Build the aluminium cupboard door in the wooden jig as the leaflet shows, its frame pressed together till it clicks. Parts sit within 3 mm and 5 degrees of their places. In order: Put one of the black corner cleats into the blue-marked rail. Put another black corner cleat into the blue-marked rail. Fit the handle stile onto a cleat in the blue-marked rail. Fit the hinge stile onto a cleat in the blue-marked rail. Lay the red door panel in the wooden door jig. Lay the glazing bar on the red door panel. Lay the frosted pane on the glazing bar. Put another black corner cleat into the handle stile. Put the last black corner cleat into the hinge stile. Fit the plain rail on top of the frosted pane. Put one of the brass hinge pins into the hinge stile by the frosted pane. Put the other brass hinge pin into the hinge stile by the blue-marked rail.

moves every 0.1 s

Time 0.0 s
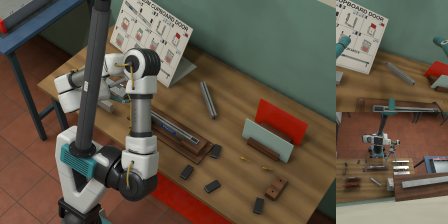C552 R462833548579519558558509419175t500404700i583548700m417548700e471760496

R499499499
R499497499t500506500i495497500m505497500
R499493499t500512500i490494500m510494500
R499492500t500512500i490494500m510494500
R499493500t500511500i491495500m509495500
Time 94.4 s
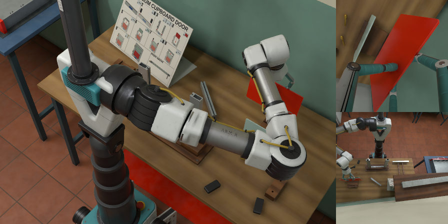C552 R589814516519595524560469574028t500507692i522516700m479516700e569758409

R465453498
R472464499
R479475499
R487485500
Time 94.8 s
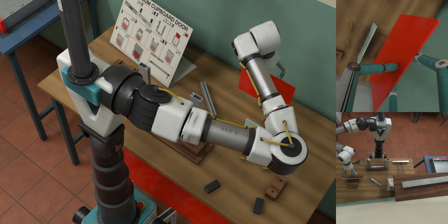C552 R580802516519595524560470574028t500507692i522516700m479516700e570756411

R493492499
hold
hold
hold
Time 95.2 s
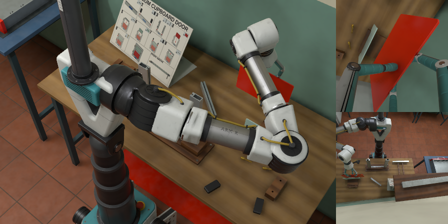C552 R578800516519595523560470574028t500507692i522516700m479516700e570755411

R498498500 B500499500
B497492500
B493480500
B487466500
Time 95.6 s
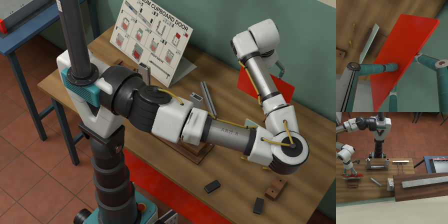C552 R579800513519595523560470575028t500507692i522516700m479516700e572755408

B483455499
B480447499
B479443499
B479445500
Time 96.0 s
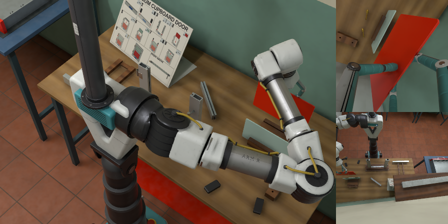C552 R594800491519595523560470574028t500507692i522516700m479516700e583755387

B481451500
B484460499
B488471499
B493485500
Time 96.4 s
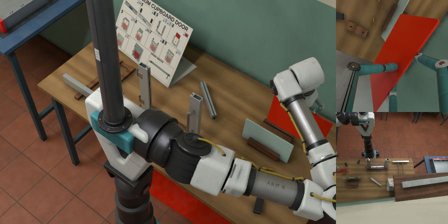C552 R603801475518595524560470574028t500507692i522516700m479516700e593756373

hold
hold
hold
hold
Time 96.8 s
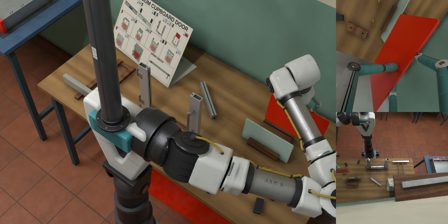C552 R600800478519595523560470574028t500507692i522516700m479516700e594756374

R502499496500500500500
R503500496
hold
hold
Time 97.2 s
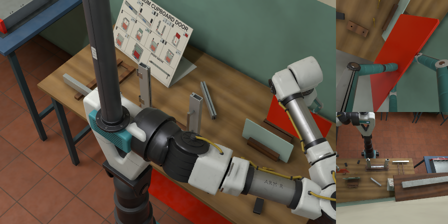C552 R602800476519595523560470574028t500507692i522516700m479516700e594756372

hold
hold
R490489500
R480478500
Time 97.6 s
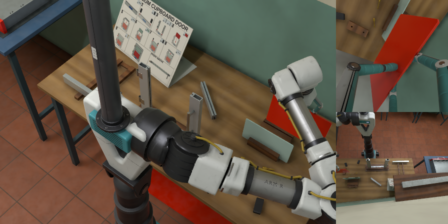C552 R601799476519595523560470574028t500507692i522516700m479516700e594755372

R467464501
R456454503
R448448505
R445446506e508480536
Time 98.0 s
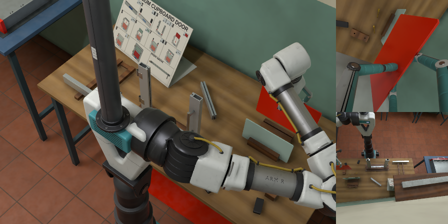C552 R589786478519595524560470574028t500507692i522516700m479516700e596754378

R442448507e508469535
R440449509
R438452511
R437455513e499437533
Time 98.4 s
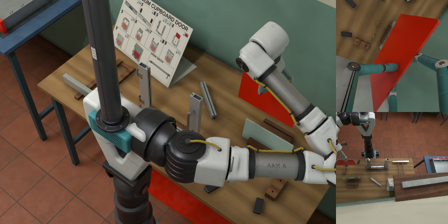C552 R573773480519595524560469574028t500507692i522516700m479516700e599744393

R436458516e493423529
R434461517500500500500e487417528
R431464519e482422533
R431469522e479436541
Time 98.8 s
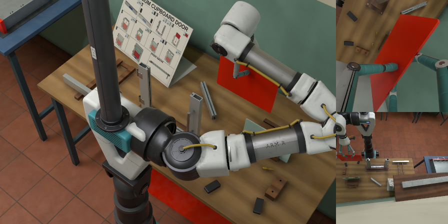C552 R554761486520595523559470574028t500507692i522516700m479516700e596721405

R431474526e476448549
R431479528e473458555
R430485530
R430491532501500500500
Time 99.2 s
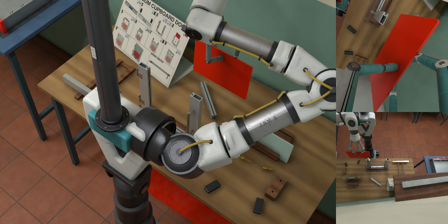C552 R531754497520595523560470574028t500507692i522516700m479516700e588705423

R430498534
R431505535501499500500
R434513536
R437520537501499500500
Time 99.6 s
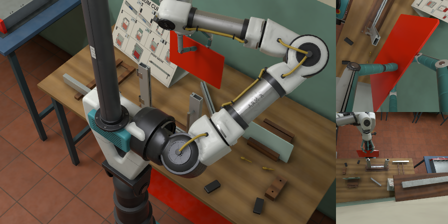C552 R511756508520595523559469575028t500507692i522516700m479516700e576698443

R441530536
R446537535
R456541529502499500500
R467541522
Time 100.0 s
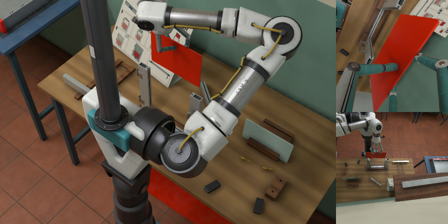C552 R496767520520595524559469575028t500507692i522516700m479516700e564700460

R479535513
R488527506
R494516502501500500500
hold
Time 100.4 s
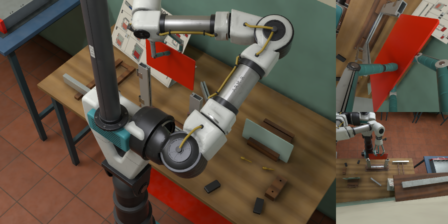C552 R492776522520595525559468574028t500507692i522516700m479516700e561704466

hold
hold
hold
R498502497
R497506496
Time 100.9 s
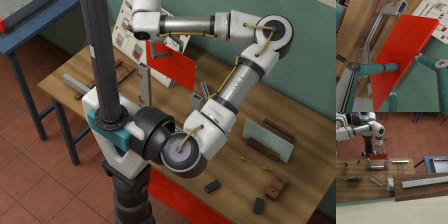C552 R492776522520595525559468574028t500507692i522516700m479516700e561705466

R497507496501500499500
hold
hold
R498500499
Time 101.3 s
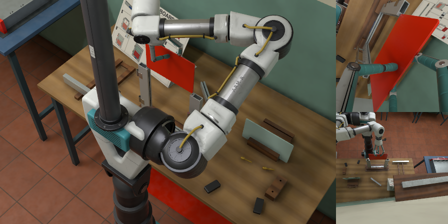C552 R492778521521594526558467574028t500507692i522516700m479516700e561705467

hold
hold
hold
hold
R498500499
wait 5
R499499500499501500500
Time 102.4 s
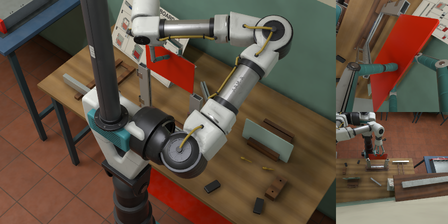C552 R492779521521594526558467574028t500507692i522516700m479516700e561705467

R499500500
R499501500
R498503500
R498504499
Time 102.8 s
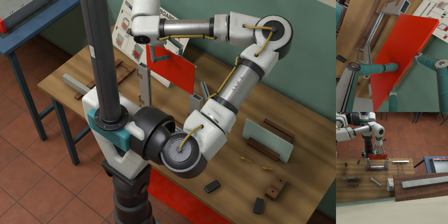C552 R492779521521595525559468574028t500507692i522516700m479516700e561706467

R498505499
R498505499
hold
R498501500
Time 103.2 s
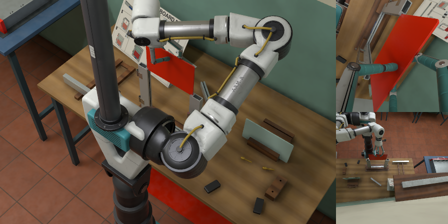C552 R492781521521595525559468574028t500507692i522516700m479516700e561707468

hold
hold
R498509500
R498520499
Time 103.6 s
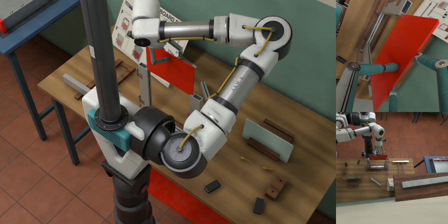C552 R492782521521595525559467574028t500507692i522516700m479516700e561707468

R498536499
R499547499e503523509
R498555499e502528511
R498558499e503531511
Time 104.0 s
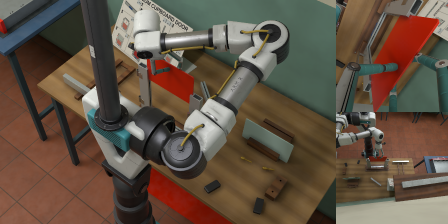C552 R492797521521595525559468574028t500507692i522516700m479516700e561713471

R498559498e501535512
R498559499e502536511
R498560498e499535511
R498560499
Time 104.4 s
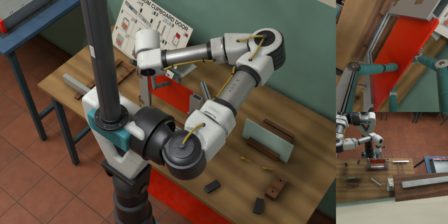C552 R492816521521595525559468574028t500507692i522516700m479516700e561724475

R498560499
R498560499
R498559499
R498558498
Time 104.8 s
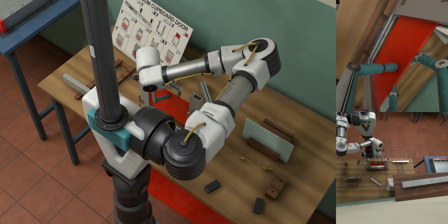C552 R492834521521595525559468574028t500507692i522516700m479516700e560736478

R498548499e497532504
R499537499e498524502
R499524499e499514501
R499516499
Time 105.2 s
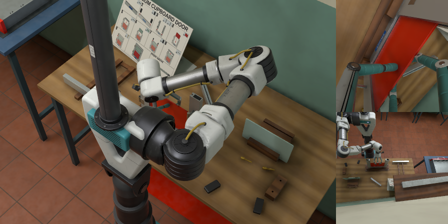C552 R492846521521595525559467574028t500507692i522516700m479516700e559745479

R498510499
R499508499
R498506499
R498505500
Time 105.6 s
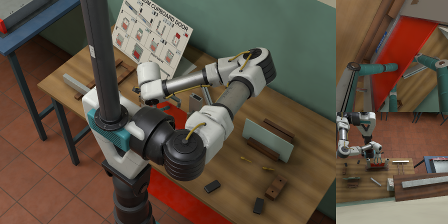C552 R492849520521595525559467574028t500507692i522516700m479516700e559747479

hold
hold
hold
Rt500475507i515509500m488507500
Rt500472509i520511499m481511499
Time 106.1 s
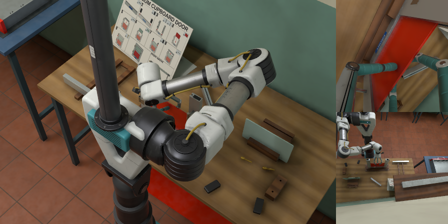C552 R492849521521594525559467574030t500499695i527517699m474517700e558747480

Rt500468510i521512499m479512499
R499500499t500474504i508506500m490506500
Rt500494500i496496501m503497501
Rt500505498i492493501m508493501
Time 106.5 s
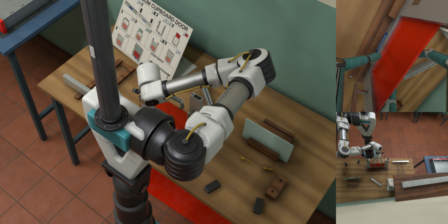C552 R492850520521595525559468574067t500471701i538524699m462524700e558747480

Rt500511498i493494500m507494500
Ri496497500
hold
R499499500t500501500i499499500
Rm501499500
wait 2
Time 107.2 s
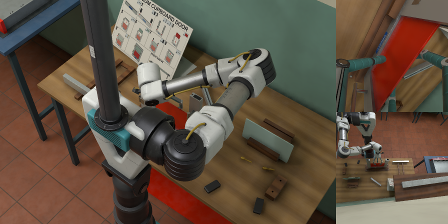C552 R492850520521595525559468574052t500480700i533520700m467520700e558747479

R499496500t500486500i497498500m503498500
R499491500t500480500i502501500m498500500
R499482500t500478500i507504500m493503500
R498474500t500484500i511506500m489506500
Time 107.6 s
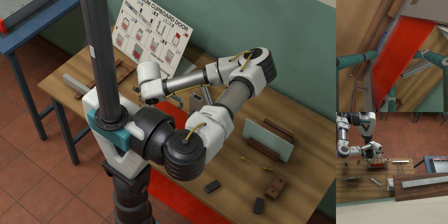C552 R492847521521595525559468574072t500457700i537522700m463521700e559746479

R498466500
R500461500e505472496
R505453506
R513450514
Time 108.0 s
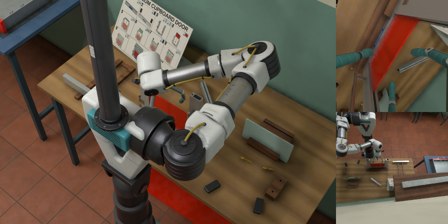C552 R493835521521595525559467574086t500451700i543525700m457525700e560739478

R525457525
R536469535
R544484543499503502500e521492481
R547497547499506504500e521500482
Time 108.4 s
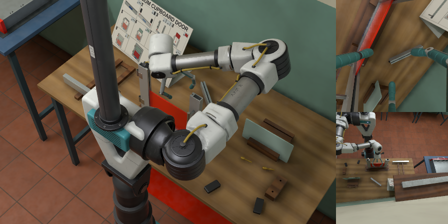C552 R504826531520595524560469573086t500451700i543525700m457525700e566732473

R548508547498511506500
R548517547497514507500
R547524545497517508500
R545531544496519509500
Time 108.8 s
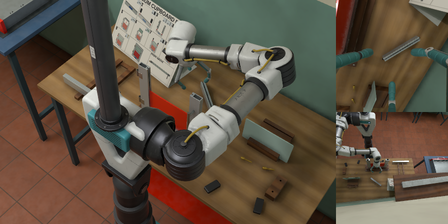C552 R519831545516597518573476564086t500451700i543525700m457525700e570736469

R542537541496520509500e499530503
R539542538495521509500e494533506
R535547535495521509500e487534512
R531552532495521508500
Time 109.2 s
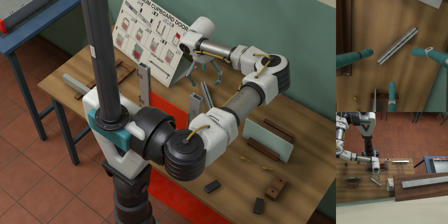C552 R531844556509599510587488548086t500451700i543525700m457525700e568745471

R526557529495521508500
R521559524495520507500
R514557518495518506500
R508550512496515504500
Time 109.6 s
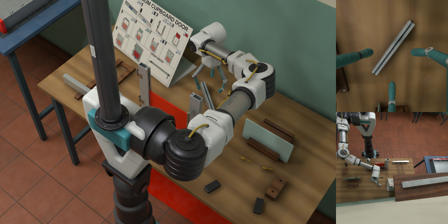C552 R537860562503600503595497531086t500451700i543525700m457525700e561759476

R502539507497511503500
R499527503498507501500
R499516501
hold
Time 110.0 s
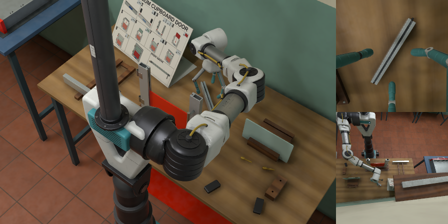C552 R538871564500600500598500521086t500451700i543525700m457525700e555767479

hold
hold
hold
R498510499e495504501
R498520498501500500500e493510501
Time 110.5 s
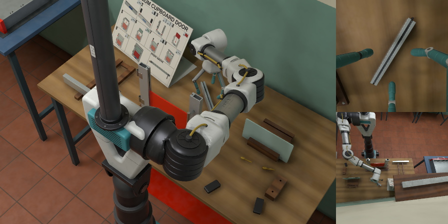C552 R538872564500600500598500521086t500451700i543525700m457525700e554767479

R498529498e489516502
R497531499
R495529498
R492523498
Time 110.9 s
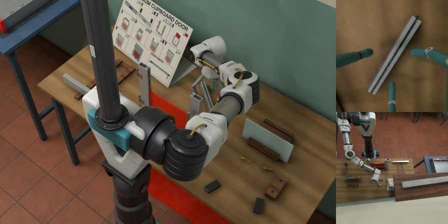C552 R537881564500600500598500521086t500451700i543525700m457525700e551772479

R490517498
R490511498
R493507498
hold
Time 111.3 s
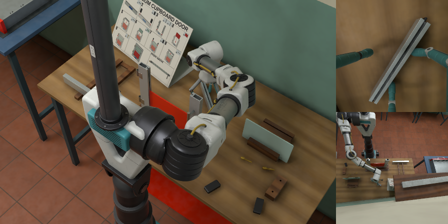C552 R535886563500600501598500521086t500451700i543525700m457525700e549775480

hold
hold
hold
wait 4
Rt500523500i492495500m508495500
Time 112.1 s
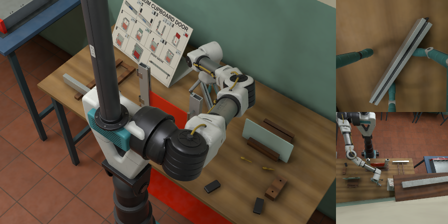C552 R535887563500600501598500521085t500452700i543525700m457525700e549776480

Rt500524499
Rt500527497
Rt500525496
Rt500523496
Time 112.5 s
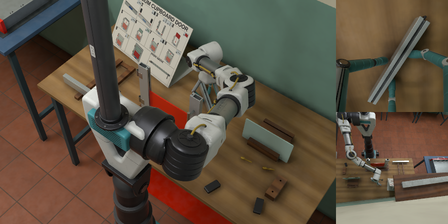C552 R535887563500600501598500521052t500484697i535520700m465521700e549776480

Rt500521496
Rt500522493
Rt500524491i499495500m501495499
Rt500526488i499489499m501489498
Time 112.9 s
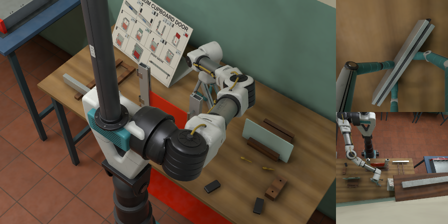C552 R535887563500600501598500521048t500501695i535528700m465528700e549776480

Rt500528485i498482498m502482497
Rt500529484i498474497m502474497
Rt500528484i495471496m505471496
hold
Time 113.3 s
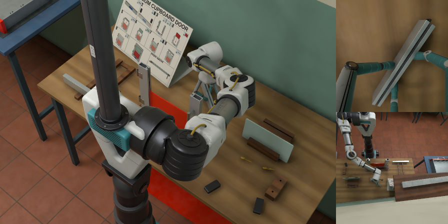C552 R535887563500600501598500521047t500501695i535526700m465526699e549776480

hold
R499495500
R500492500
R501486500
